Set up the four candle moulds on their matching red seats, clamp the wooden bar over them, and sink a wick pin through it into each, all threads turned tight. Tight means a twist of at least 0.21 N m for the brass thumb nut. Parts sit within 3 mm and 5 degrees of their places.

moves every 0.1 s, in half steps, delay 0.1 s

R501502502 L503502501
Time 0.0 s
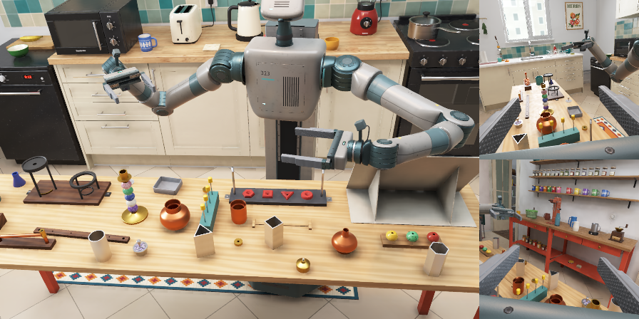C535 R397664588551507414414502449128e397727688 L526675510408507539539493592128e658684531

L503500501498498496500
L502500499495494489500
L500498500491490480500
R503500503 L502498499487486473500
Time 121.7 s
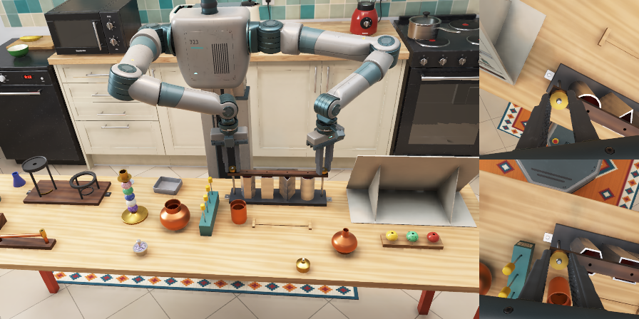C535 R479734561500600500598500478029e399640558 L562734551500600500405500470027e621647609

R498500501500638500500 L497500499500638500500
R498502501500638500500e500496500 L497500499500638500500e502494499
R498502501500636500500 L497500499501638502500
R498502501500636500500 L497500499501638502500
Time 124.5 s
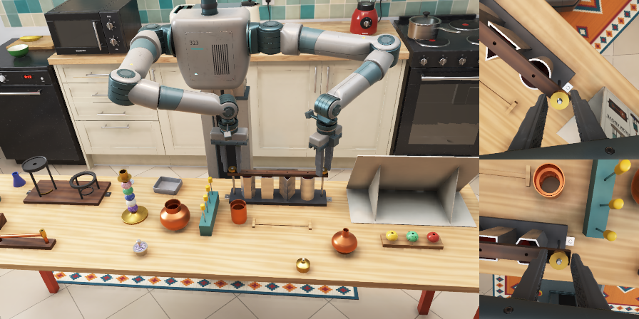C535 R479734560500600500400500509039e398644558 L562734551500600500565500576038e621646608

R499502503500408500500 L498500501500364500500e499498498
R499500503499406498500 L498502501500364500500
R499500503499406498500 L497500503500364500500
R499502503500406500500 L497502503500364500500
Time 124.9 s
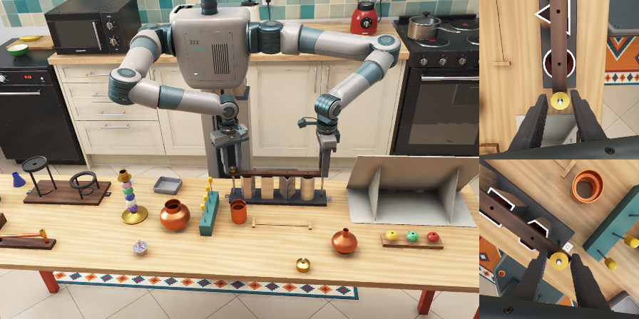C535 R479734560500600500415500448039e398643558 L562734551500600501478499598038e621647608

R498502501500406500500 L499500503499362498500e503496501
R498500501500406500500e504482500 L498500501499362498500
R499500503499408498500 L498500501499364498500
R499500503499408498500 L496500502500364500500
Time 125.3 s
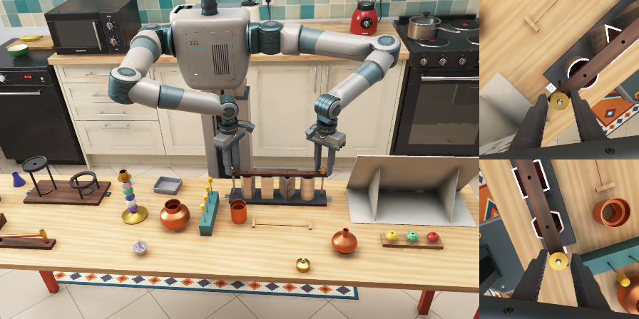C535 R479734560500600500457500410039e399641558 L562734551500600500413500549038e621647608

R497502503500406500500 L499500503498364501500e501494502
R496502502498406501500 L499500503500364500500
R499502503500406500500 L499500503499364498500
R499502503500408500500 L499502503500364500500
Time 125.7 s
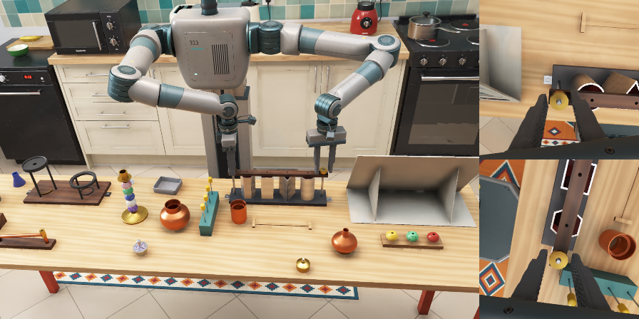C535 R479735560500600500512500401039e399641558 L562734551500600500405500469038e621647609

R499500503500408500500 L498502501499362498500
R499500503500406500500 L499500503500362500500
R499500503500406500500 L496500502500364500500e497498495
R498502501500406500500 L499500503500364500500
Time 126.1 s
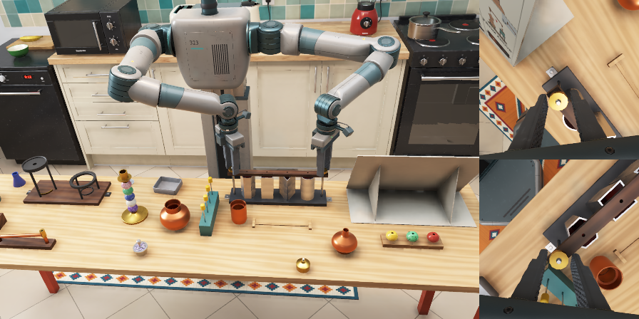C535 R479734560500600500558500419039e399641558 L562734551500600500449500414038e621648609

R498502501500412500500 L498500501500372500500
R498502501500440500500 L499500503500410500500
R499500503500470500461 L499502503500456500462
R499500503500492500500
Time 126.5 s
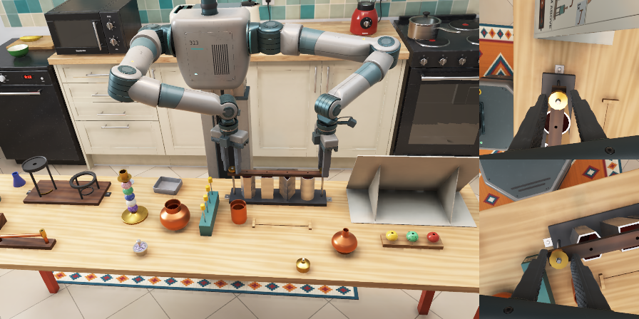C535 R479735560500600501589500454029e399641558 L562734551500600500516500401029e621648609

R499500503499502498500 L498500501499500498500
hold
hold
hold
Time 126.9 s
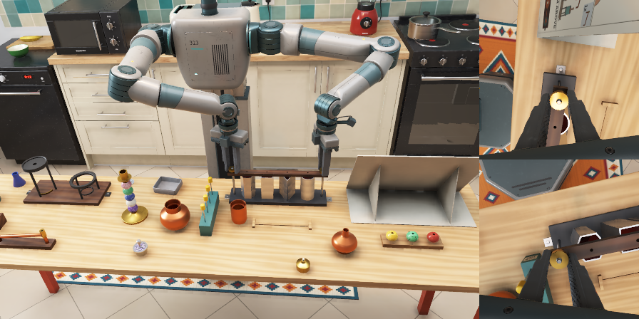C535 R479735560500600500588500453029e399641558 L562734551500600500517500401028e621648609

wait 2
R499500503500536500500e504488500 L498500501500538500500
R499500503500574500500 L498500501500574500500
R499500503500600500500 L498500501500602500500
R499500503500608500500 L498500501500608500500
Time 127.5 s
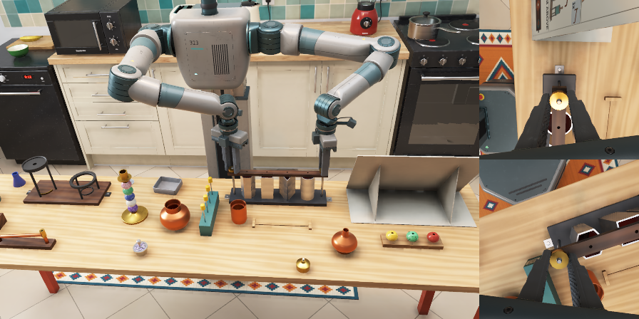C535 R479735560500600500573500432029e399640558 L562734551500600500490500400028e621648609

R499500503500610500500 L498500501500610500500e497494495
R501502502500606500500 L498500501500606500500
R501500502500588500500 L498500501500590500500
R501500502500570500500 L498500501500570500500
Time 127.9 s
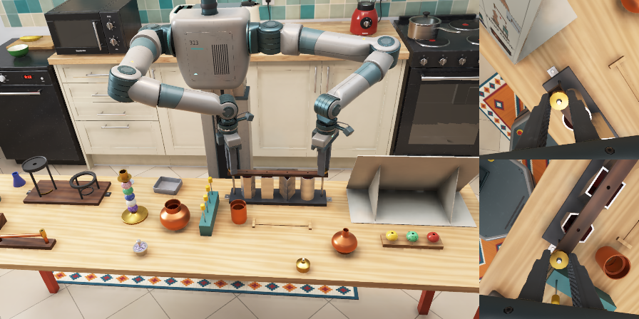C535 R479735560500600500517500402029e399641558 L562734551500600500432500427028e621647609

R500500500499556498500 L498500501500556500500
R500500500499552498500 L498500501500552500500
R500500500499550498500 L498500501498550501500
R500500500500550500500e500492500 L498500501498550501500
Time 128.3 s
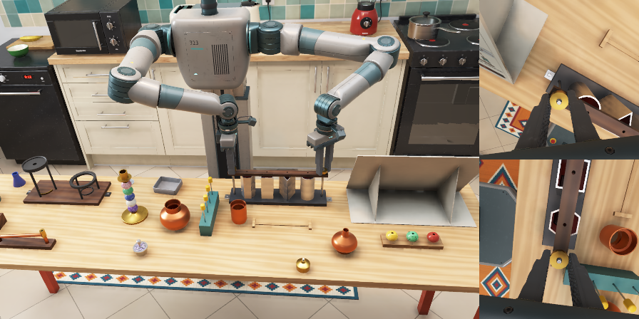C535 R479735561500600500482500402029e398642558 L562734551500600500411500455028e621648609

R500500500500548500500 L498500501500548500500
R500500500500548500500 L498500501500548500500
R498500501498550501500 L498500501500548500500
R496502502498550501500 L498500501500548500500
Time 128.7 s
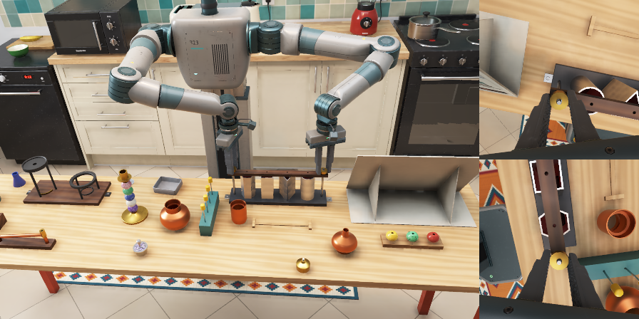C535 R479735560500600500457500410028e399642558 L562734551500600500402500480028e621647609

R496502502498548501500 L498500501500548500500e502490499
R496502502500548500500 L498500501498548501500
R498502501500540500500 L498500501498538501500
R499502503500490500500 L499500503500488500500
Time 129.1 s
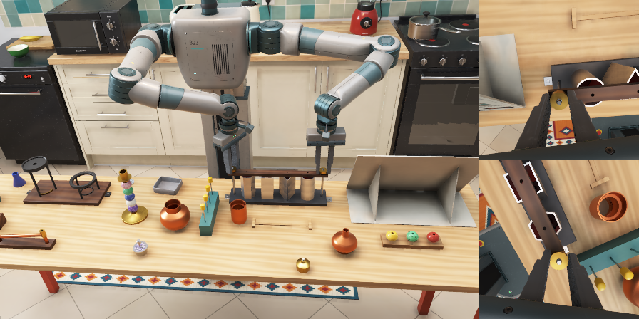C535 R479735560500600500431500428027e399643558 L562734551500600500401500513028e621647609

hold
hold
hold
hold
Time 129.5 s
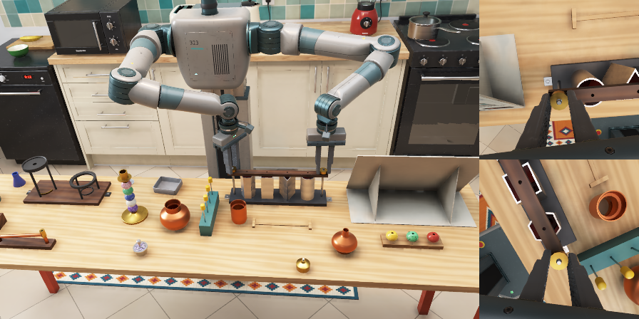C535 R479735560500600500435500424027e399643558 L562734551500600500400500505027e621647609

R498502501500496500512 L498500501500516500500
L498500501500532500500
L498500501500546500500
R499500503 L499500503500550500500
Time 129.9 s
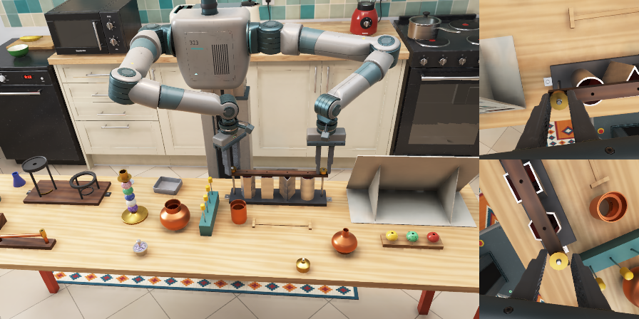C535 R479735560500600500436500423039e399643558 L562734551500600500401500515027e621647609

L499500503500552500500
L499500503500550500500
L499500503500486500500
hold
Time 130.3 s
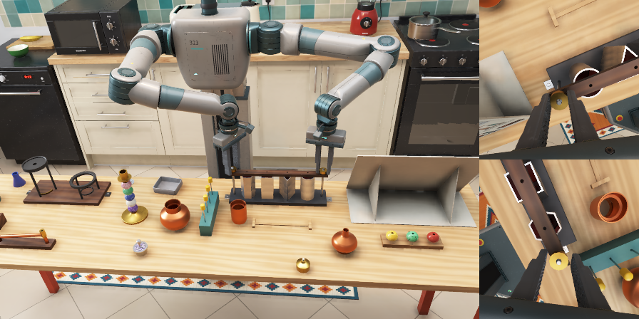C535 R479735560500600500437500423039e399643558 L562734551500600500409500541028e621647609

hold
R498502501
hold
L498500501500494500512
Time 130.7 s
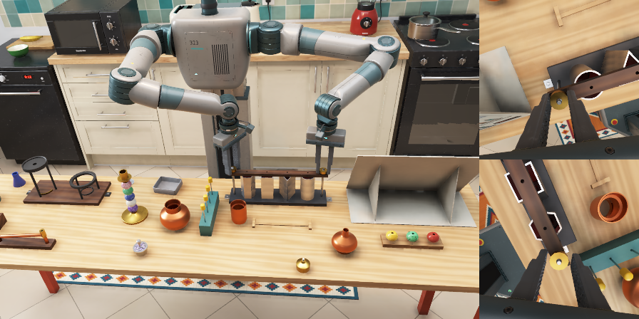C535 R479735560500600500437500422039e399643558 L562734551500600500404500529027e621647609

hold
hold
hold
hold
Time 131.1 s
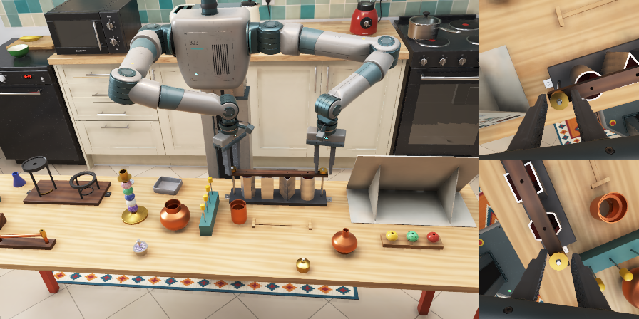C535 R479735560500600500437500422039e399643558 L562734551500600501404500527039e621647609

hold
R497488503 L499488503
R497468503 L499464503
R489440501497500499500 L486440502
R477414498494500501500 L462424504
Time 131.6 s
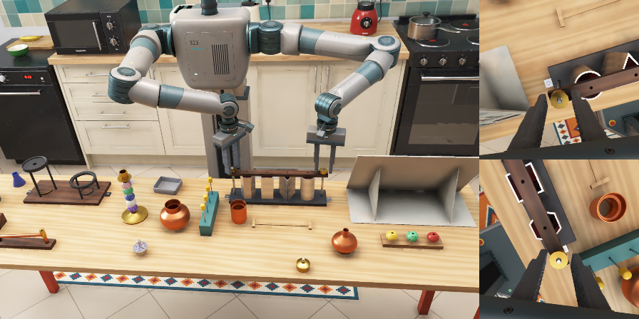C535 R479733560500600500437500422039e398641558 L563732551500600501403500526039e621647609

R453404493489500501500 L431432503499500498497
R430408491487500500500 L398456503e465484426
R406422488485500500500 L376480503e448490403
R394432485483500501500 L365494503e437490393
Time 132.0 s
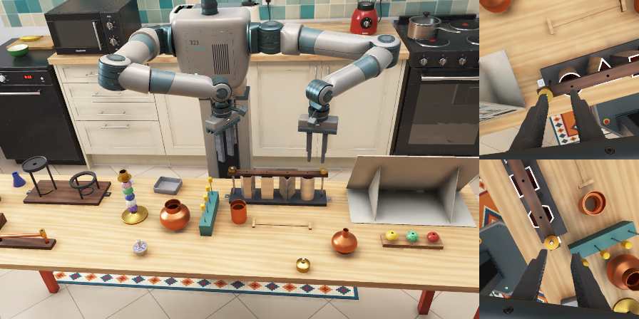C535 R471715559500600493437495423039e386627560 L550720551500600500403500526036e616644599

R387440484483500501500 L363500504
R385446485483500501500 L365504503
R382450484483500501500e387452550 L364506506
R381454485483500501500e384456558 L364510506
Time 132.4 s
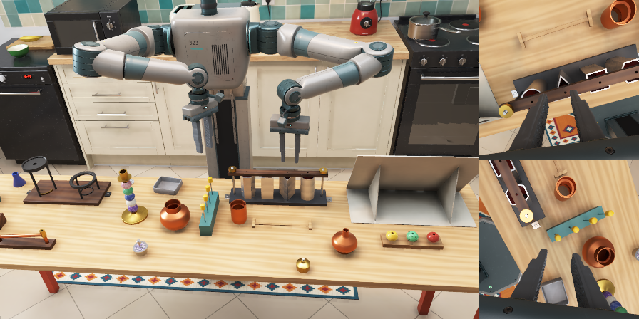C535 R451704556500598483437487424039e366619567 L526720551501600500403501526036e602645579

R378458484481502502500e384464565 L363512504
R376462485481502502500e382474573 L365514503
R376466485481500502500e382484579 L365516503
R376468485483500501500e382490588 L365520503
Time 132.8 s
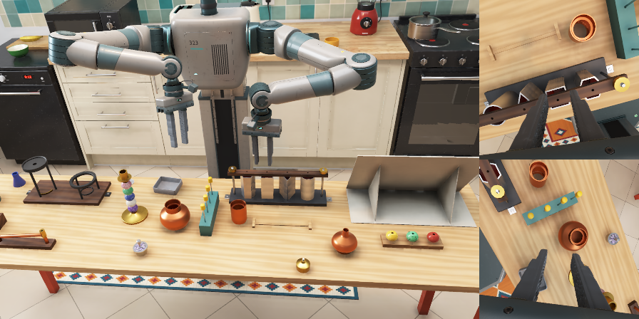C535 R430697552499596472437478426039e346614579 L502722551501600500403501526036e582647562

R379472486483500501500e386498592 L365522503
R382476484483500501500e394504595 L366526505
R397480488485500500500e413506589 L369526503
R421486491489500501500 L374528504499498503500
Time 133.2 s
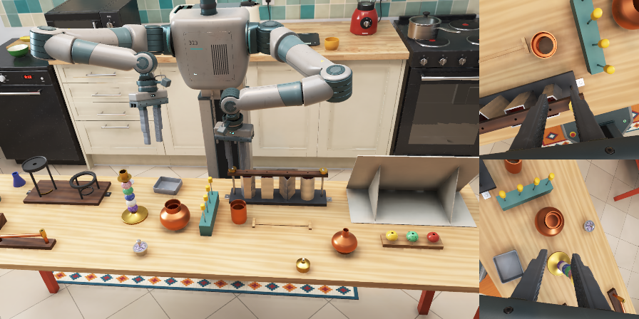C535 R409692549500592462437470428039e326615596 L479726552501600501403501526036e559651551

R449492495492500502500 L391526502
L418522503
L448514502498500501500
R503500501 L475508503
